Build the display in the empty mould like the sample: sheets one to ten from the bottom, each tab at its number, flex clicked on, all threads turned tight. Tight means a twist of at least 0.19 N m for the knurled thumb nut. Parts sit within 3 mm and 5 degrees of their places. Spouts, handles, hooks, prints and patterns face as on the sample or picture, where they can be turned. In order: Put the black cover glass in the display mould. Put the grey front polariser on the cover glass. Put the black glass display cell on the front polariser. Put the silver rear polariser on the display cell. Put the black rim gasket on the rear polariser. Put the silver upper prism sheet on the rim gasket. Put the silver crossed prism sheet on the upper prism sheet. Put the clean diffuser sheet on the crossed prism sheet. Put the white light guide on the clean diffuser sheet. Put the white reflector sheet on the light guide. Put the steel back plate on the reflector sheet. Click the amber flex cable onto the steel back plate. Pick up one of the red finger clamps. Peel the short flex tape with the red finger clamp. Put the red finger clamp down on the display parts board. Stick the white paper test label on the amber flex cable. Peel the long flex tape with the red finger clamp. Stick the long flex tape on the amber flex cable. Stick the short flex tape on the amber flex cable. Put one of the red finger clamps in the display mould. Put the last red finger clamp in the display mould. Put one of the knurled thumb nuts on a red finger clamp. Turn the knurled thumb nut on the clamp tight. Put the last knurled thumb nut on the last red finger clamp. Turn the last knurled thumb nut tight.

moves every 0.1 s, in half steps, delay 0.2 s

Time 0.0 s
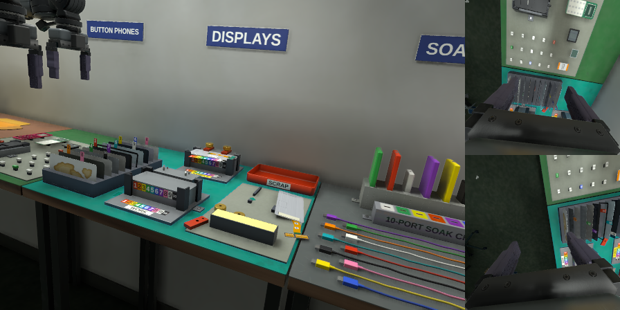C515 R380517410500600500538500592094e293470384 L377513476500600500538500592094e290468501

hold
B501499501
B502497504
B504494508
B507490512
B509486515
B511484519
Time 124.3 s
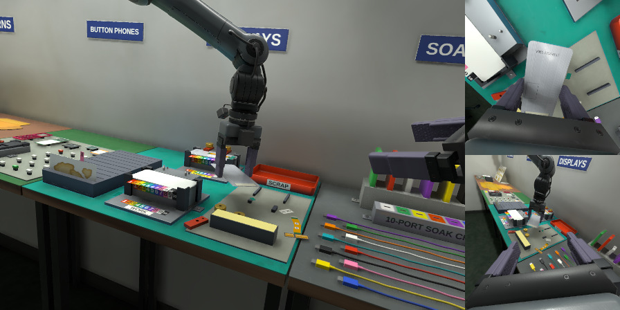C515 R555517348455526586577462552094e628463235 L502559424496600501590503543071e443453417

L429496495501462496500
L427500495501462498500
L427500495501464498500
L427500497501464498500
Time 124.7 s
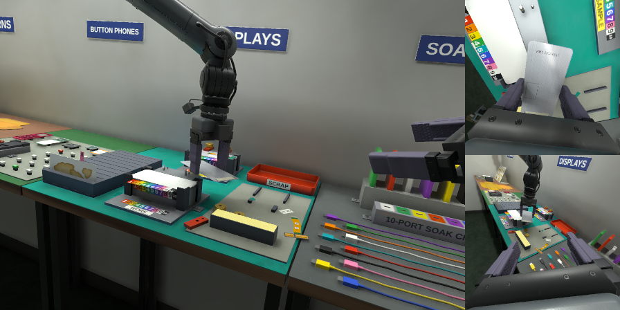C515 R555517348455526586577462552094e628463235 L486558423499600501574500567071e426452411

L429500495501462498500
L431502494501464498500e447484457
L437506497501468498500e456482463
L450508498501474498500
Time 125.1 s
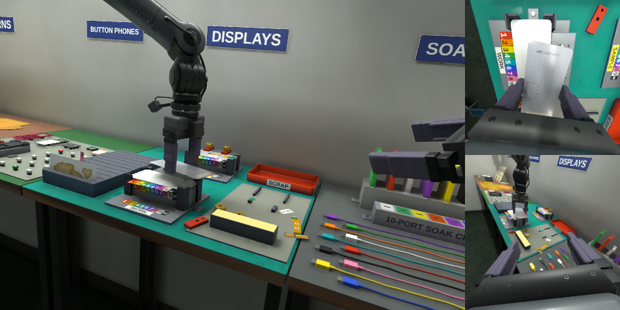C515 R555517348455526586577462552094e628463235 L470558422500600502552498585071e412450401

L471506499500486500500
L492502500500496500500
hold
hold
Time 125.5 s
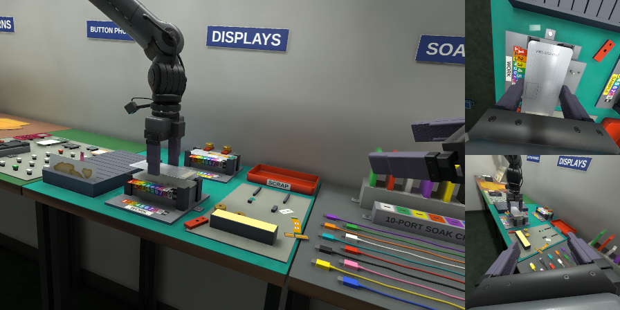C515 R555517348455526586577462552094e628463235 L461559422501600502538497592071e405447395

hold
L500514500
L502528501
L502530501
L500522500500500500508
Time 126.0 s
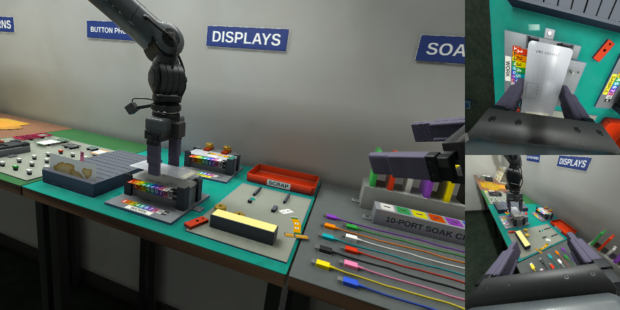C515 R555517348455526586577462552094e628463235 L461560422501600503538497592071e405448395

L500512500
hold
hold
hold
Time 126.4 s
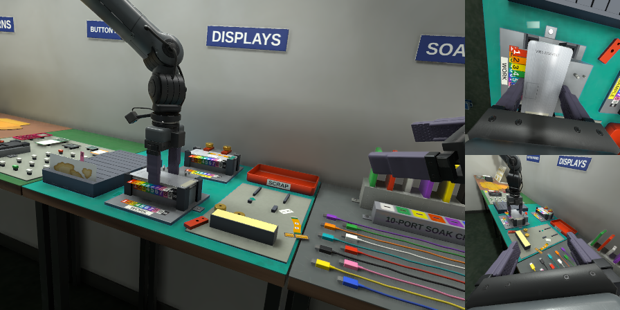C515 R555517348455526586577462552094e628463235 L461565422501600503538497592071e406450396

hold
hold
hold
L511474495500506500483
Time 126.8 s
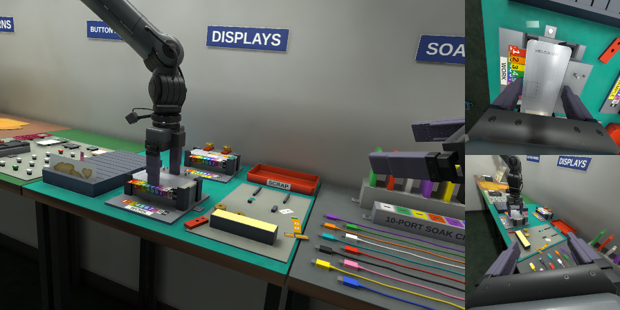C515 R555517348455526586577462552094e628463235 L461565422501600503538497592079e407450396

L528452489500514500500
L555464481500524500500
L575488470499534502500
L584504465499538502500
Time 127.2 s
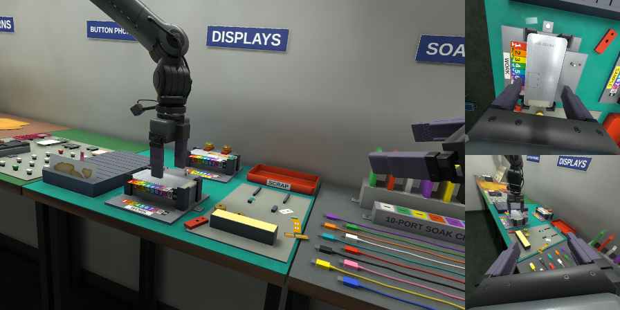C515 R555517348455526586577462552094e628463235 L465559420502600503545497589079e406448396

L585508467500536500500e562520545
L583510468500536500500e569518545
L583510468500538500500
L585510467500538500500
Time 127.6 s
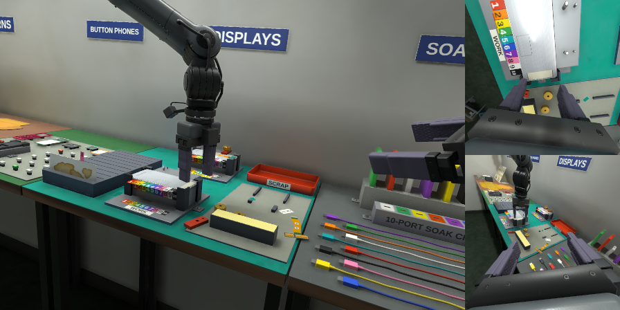C515 R555517348455526586577462552094e628463235 L481559414501600502565498576062e417452405

L584512465499538502500
L583512468499538502500
L583512468500538500500
L582512466500536500500e591516519
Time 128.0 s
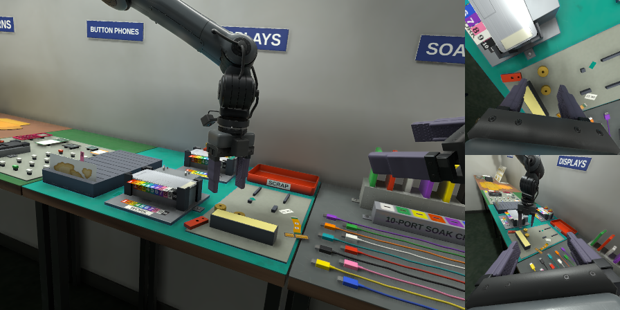C515 R555517348455526586577462552094e628463235 L502562405501600501587499550062e435458413

L582510466500536500500
L585510469500538500500
L583512468500538502500
L579510469500536502500
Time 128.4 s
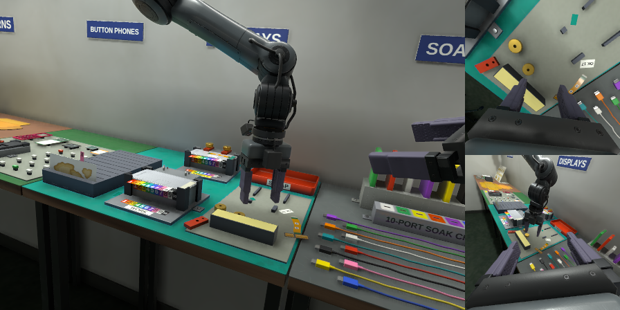C515 R555517348455526586577462552094e628463235 L521564398501600501597499524062e455462417

L571508471500532500500
L547506480500522500500
L524504490500510500500
L509502496500504500500
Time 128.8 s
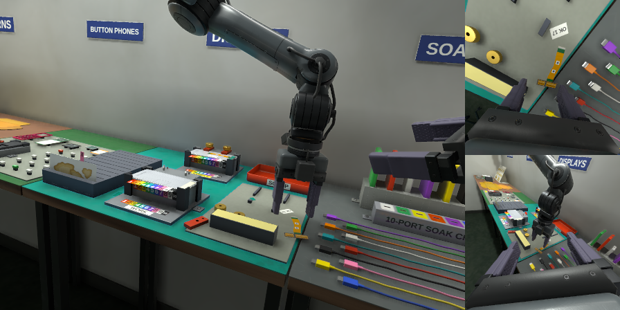C515 R555517348456526586577462552094e628463235 L536566392500600501600500500062e474465417

hold
hold
hold
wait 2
L500522500499500502500
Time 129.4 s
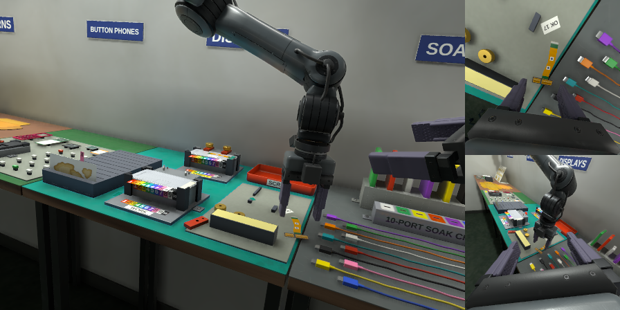C515 R555517348455526586577462552094e628463235 L539567391500600501600500495062e478466416

L501542498499502504500
L503542495
L501534498500502502500
L500528500
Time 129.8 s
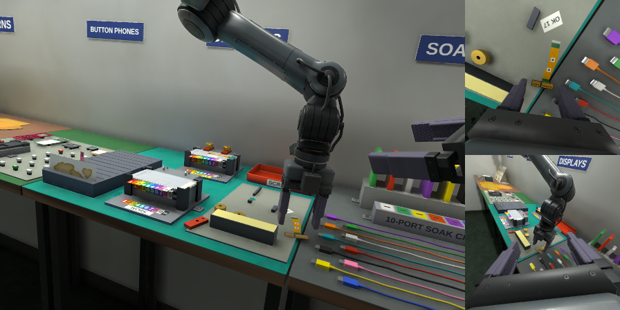C515 R555517348455526586577462552094e628463235 L540573390498600500600502494062e480468414

L500522500
L500514500
hold
hold
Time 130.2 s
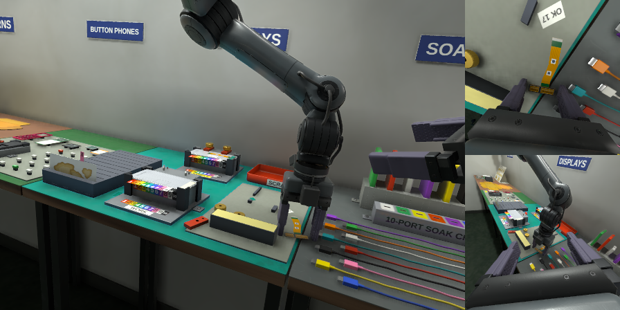C515 R555517348455526586577462552094e628463235 L540578390497600501600503493062e482472412

hold
L500502500500500500497
L500502500500500500496
hold
hold
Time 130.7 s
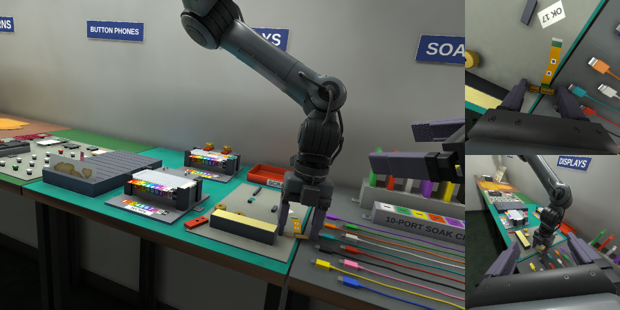C515 R555517348455526586577462552094e628463235 L540578390496600500600504493062e482472412

L502502501500500498497
hold
L506502501501498498497
hold
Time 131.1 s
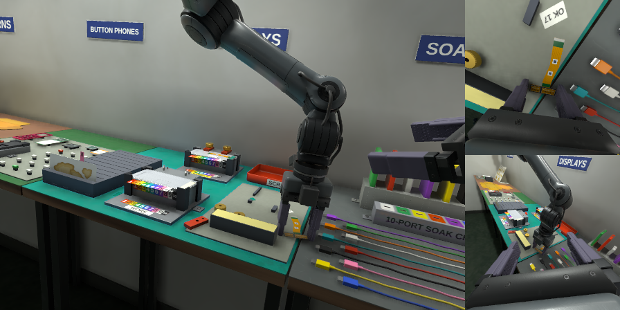C515 R555517348455526586577462552094e628463235 L539578390496600500600504493055e482472412

L506502501499500496497
hold
L504504499500500498497
Le505494503
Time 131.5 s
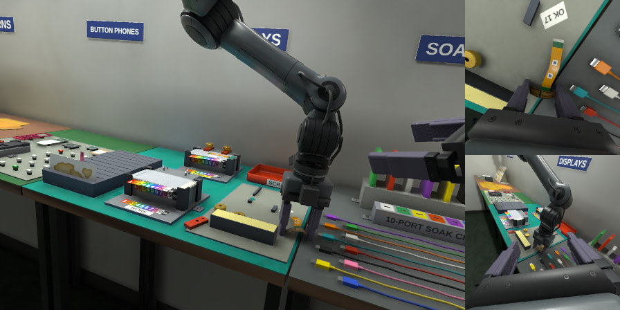C515 R555517348455526586577462552094e628463235 L539578390496600500600504493050e482472412

L508502500500500498497
L508498500
L508496500501502496497
L500496500
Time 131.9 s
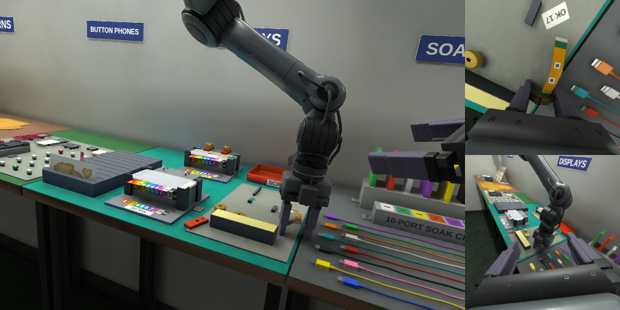C515 R555517348455526586577462552094e628463235 L538578390495600500600505494045e483471413

L496498501500500500500
L500498500
hold
hold
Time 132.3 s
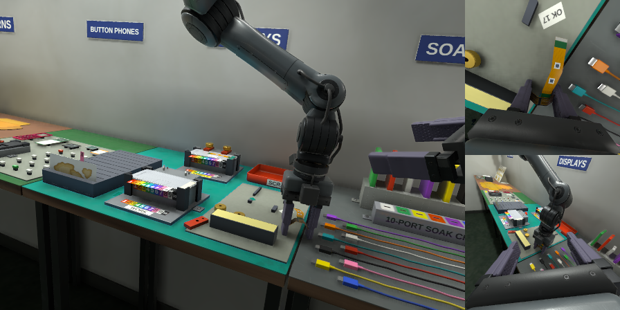C515 R555517348455526586577462552094e628463235 L539578390497600500600503493042e482471413

L500482500
L498462500
L489442507500494500500
L476434510500486500500
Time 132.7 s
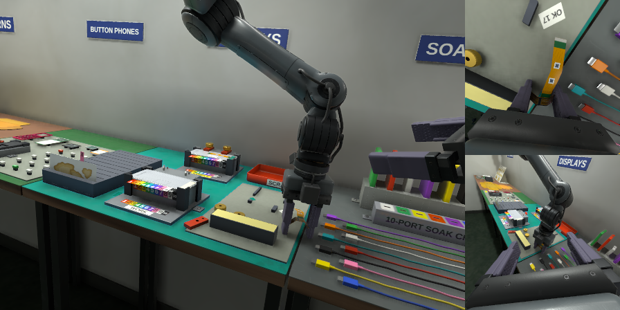C515 R555517348455526586577462552094e628463235 L540576390497600500600503493042e482470413

L459450516500476500500
L444474522500470500500
L436486524500466498500
L436488524500464500500
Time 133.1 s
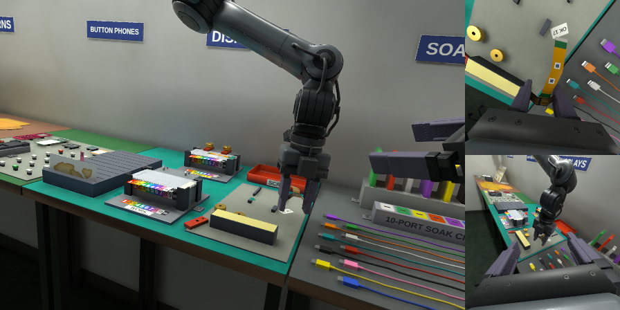C515 R555517348455526586577462552094e628463235 L534563392497600500600503504042e475464417

L436488524500464500500
L438488525500464498500
L436490526500464500500
L436490526500466500500
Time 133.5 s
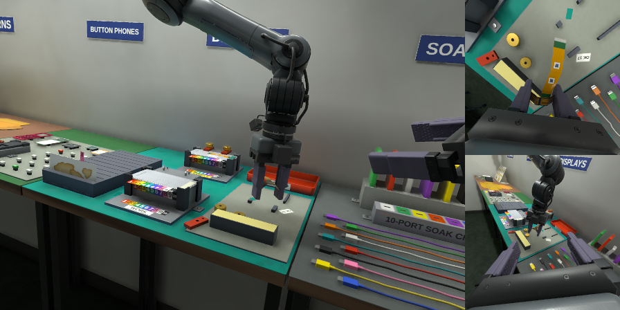C515 R555517348455526586577462552094e628463235 L520560398498600500595502530042e458461418

L438490525500466498500e429478486
L436488524500464500500
L434490526500464500500
L438492525500466500500
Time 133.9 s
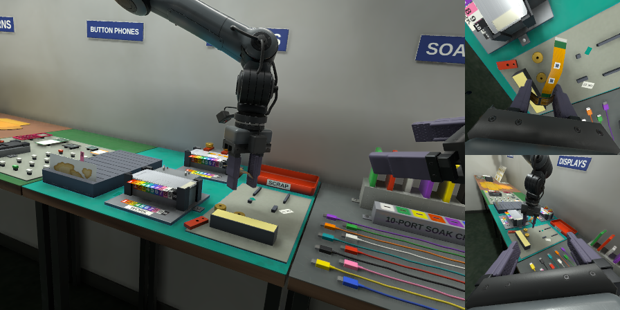C515 R555517348455526586577462552094e628463235 L506558403499600499584501555042e441458416

L436492526500466500500
L436492526502464500500
L436494524502464500500
L440498523500466500500
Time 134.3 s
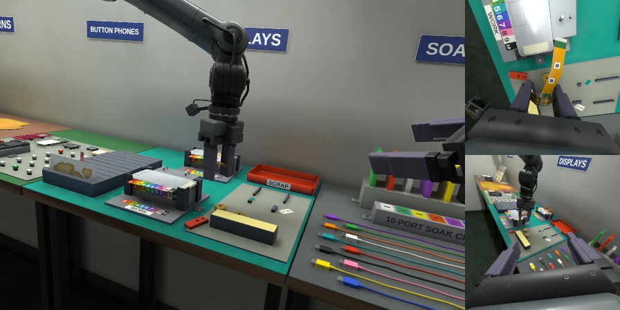C515 R555517348455526586577462552094e628463235 L494556408499600499568501573042e426454410

L445510521500470500500
L455524519500476500500
L474530510500486500500
L493530504
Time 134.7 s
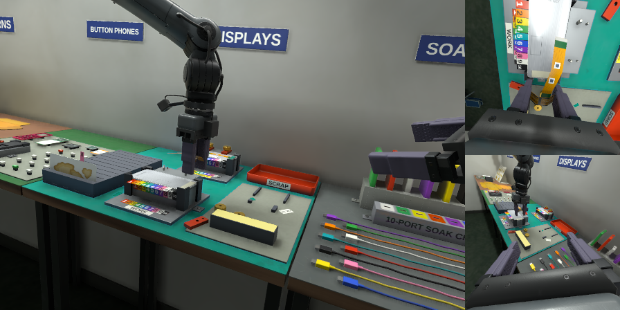C515 R555517348455526586577462552094e628463235 L480555414500600500546500589042e415451403

L500530500
L502528500502500500506e507508504
L500516500
L500504500500500500500
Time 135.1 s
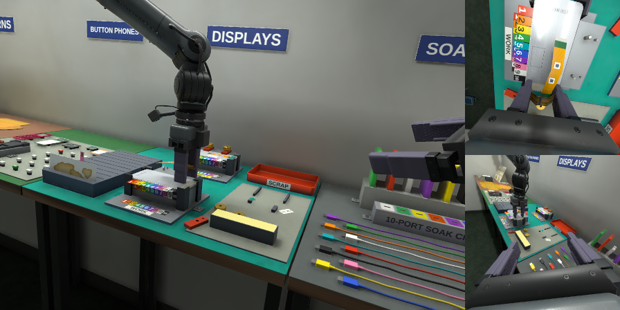C515 R555517348455526586577462552094e628463235 L475562416500600499538501592042e414454402

hold
hold
hold
hold
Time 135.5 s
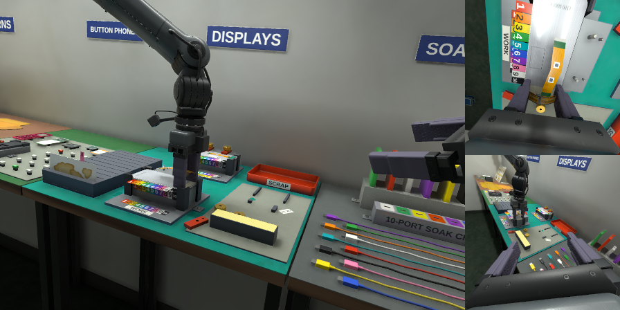C515 R555517348455526586577462552094e628463235 L475565416500600500538500592048e415454402

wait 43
L500500500500500500504
hold
hold
hold
hold
hold
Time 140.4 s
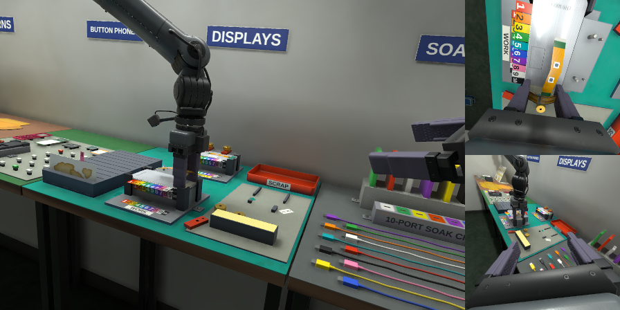C515 R555517348455526586577462552094e628463235 L475565416500600500538500592051e415454402

hold
L500498500
L500496500
L500492500
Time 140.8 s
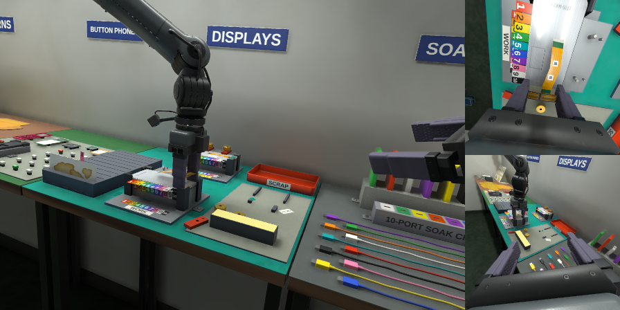C515 R555517348455526586577462552094e628463235 L475565416500600500538500592052e415454402

L500490500500500500505
L500490500
L500494500
hold
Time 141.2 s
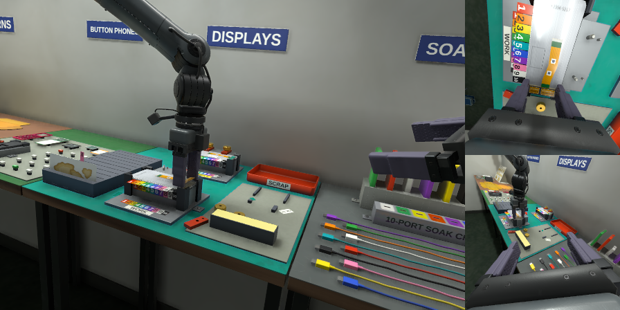C515 R555517348455526586577462552094e628463235 L475563416500600500538500592052e414454402

hold
hold
hold
hold
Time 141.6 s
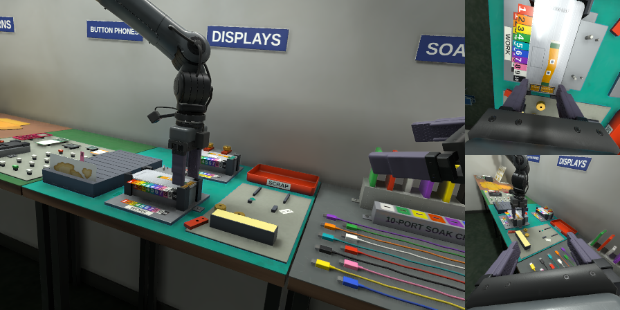C515 R555517348455526586577462552094e628463235 L475562416500600500538500592057e414453402

L500500500500500500463
hold
hold
hold
hold
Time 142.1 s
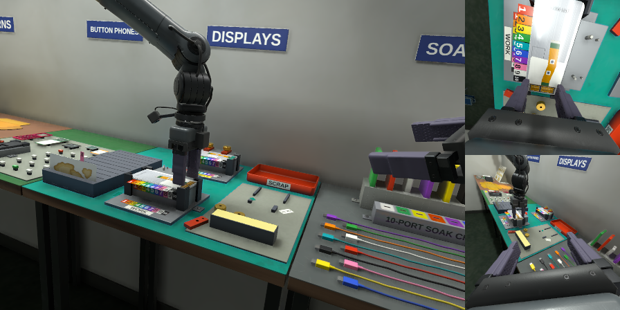C515 R555517348455526586577462552094e628463235 L475562416500600500538500592045e414453402

hold
L500504500
L500510502
L502514500
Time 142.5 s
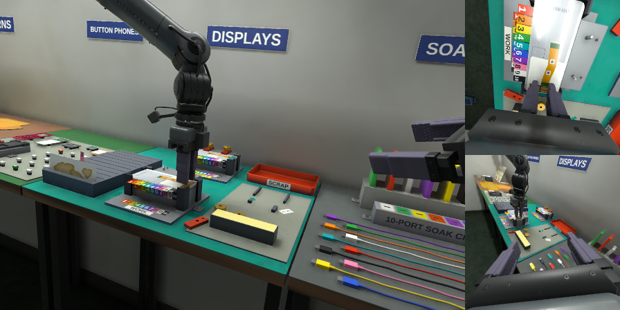C515 R555517348455526586577462552094e628463235 L475563416500600500538500592020e414453402

L502512500
L500512500
L500514500
L498518500
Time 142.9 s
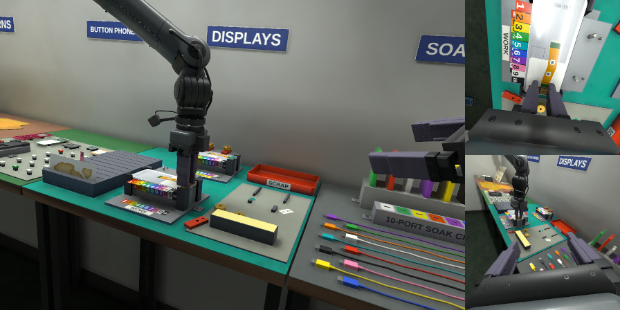C515 R555517348455526586577462552094e628463235 L475565416500600500538500592020e415454402

L498522500
L498524499
hold
L498518499
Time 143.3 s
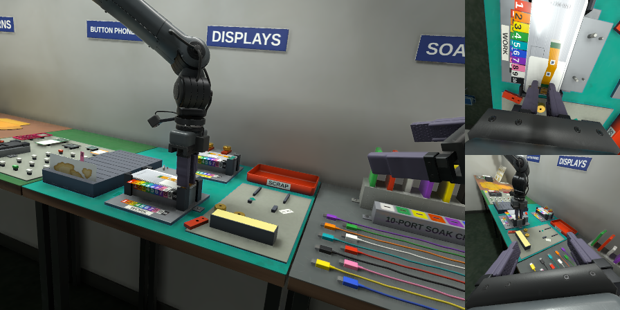C515 R555517348455526586577462552094e628463235 L476565416500600499539500592020e415455402

L498508499
L498502499
L494504501
L492504502
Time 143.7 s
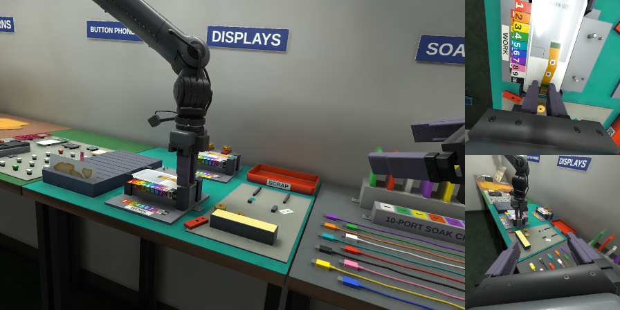C515 R555517348455526586577462552094e628463235 L475565416500600500538500592020e415455402

L490504502
L490496502
L490484502
L498482500
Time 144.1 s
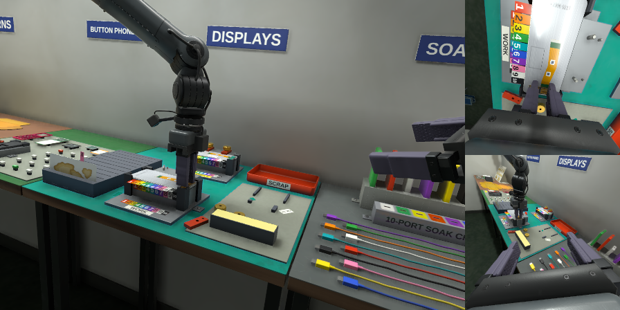C515 R556517348455526586577462552094e628463235 L475564416501600500538500592020e414454402

L502490500
hold
hold
hold
